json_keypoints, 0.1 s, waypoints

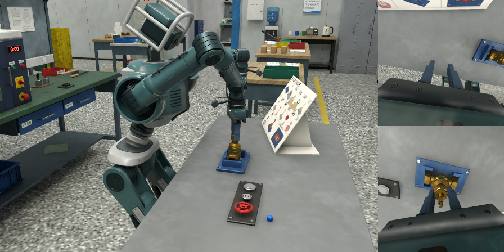R 357 2 938, 0 0 -100, -43 90 0, 30. L 329 272 1011, 0 0 -100, 0 -100 0, 32. Base. Camera 557 -1316 1434, -27 91 -32, 96 28 -1
{"right": {"points": [357.5, 1.5, 1058.0, 368.1, -20.6, 937.9, 346.8, 24.3, 938.1]}, "left": {"points": [329.1, 271.4, 1131.0, 328.5, 245.7, 1010.9, 328.7, 297.6, 1011.0]}, "base": [0.0, 0.0, 0.000]}

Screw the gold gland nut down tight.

{"right": {"points": [357.4, 0.7, 1057.9, 352.9, -20.4, 937.9, 362.5, 22.2, 937.9]}, "left": {"points": [328.4, 269.7, 1131.0, 328.7, 245.5, 1010.6, 328.4, 297.3, 1011.4]}, "base": [0.6, 0.4, 0.000]}
